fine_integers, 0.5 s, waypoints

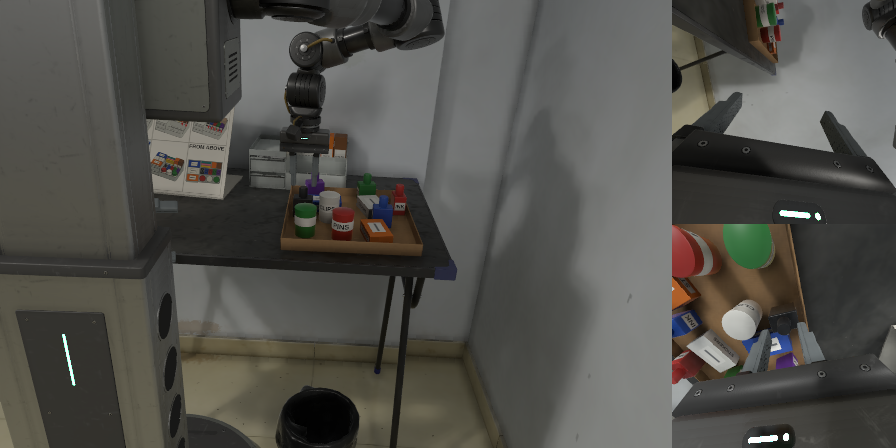R 414 -275 817, 0 0 -100, 5 100 0, 37. L 81 -57 826, 30 -95 -9, -30 -18 94, 110. Base. Camera -674 -302 1193, 91 -5 -41, -2 -100 6
41435,-27457,81749,745,31389,-66,3742,8055,-5658,82601,16844,-309,4957,11000,0,0,0

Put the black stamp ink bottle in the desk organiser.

41346,-27430,79724,629,31448,32,2999,8071,-5665,82580,16843,-307,4955,11000,-6,0,2
